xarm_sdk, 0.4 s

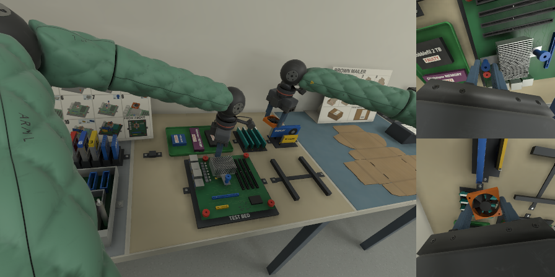R 812 -251 933, 0 0 -100, -94 -35 0, 59. L 706 13 877, 0 0 -100, -91 42 0, 26. Base. Camera 208 247 1380, 72 -27 -64, -23 -96 14
right.set_servo_cartesian([812.1, -250.6, 933.3, 179.8, 0.0, -69.5])
right.set_gripper_position(454)
left.set_servo_cartesian([705.7, 13.1, 877.4, 179.8, 0.1, -114.5])
left.set_gripper_position(198)
base.move(0.0, 0.0, 0.0)

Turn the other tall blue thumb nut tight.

right.set_servo_cartesian([812.2, -250.7, 933.9, 179.8, -0.1, -69.5])
right.set_gripper_position(408)
left.set_servo_cartesian([706.1, 12.9, 876.6, 179.8, 0.3, -90.0])
left.set_gripper_position(113)
